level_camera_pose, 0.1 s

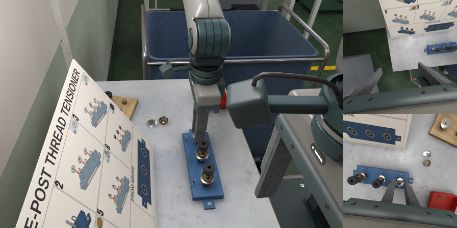R 81 508 515, 0 100 0, -9 0 100, 28. L 137 310 142, 0 100 0, -11 0 99, 128. Base. Camera 555, 2 66 75, 100 -2 0
R520627379500600500491500600028 L534577286500600500489500599128 B500500500

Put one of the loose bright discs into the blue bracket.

R520628379500600500491500600000
